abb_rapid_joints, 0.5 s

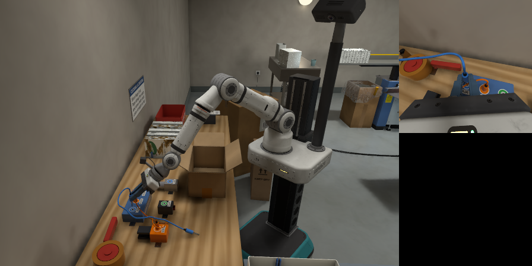R joints 15 52 91 37 -16 -27, 785 -232 117, 68 -36 -64, -47 -88 -1, 13. Torso joints 549. Base. Camera 1218 620 841, -63 -65 -43, -72 70 -1
MoveAbsJ [15.0,52.5,90.7,36.8,-16.1,-27.2], vmax, fine, tool0;
g_MoveTo 12.8;
Set_torso [548.7];
Set_base [0.0,0.0,0.0];

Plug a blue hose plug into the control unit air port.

MoveAbsJ [15.1,53.8,90.4,34.5,-16.9,-24.8], vmax, fine, tool0;
g_MoveTo 0.3;
Set_base [0.2,0.0,0.0];
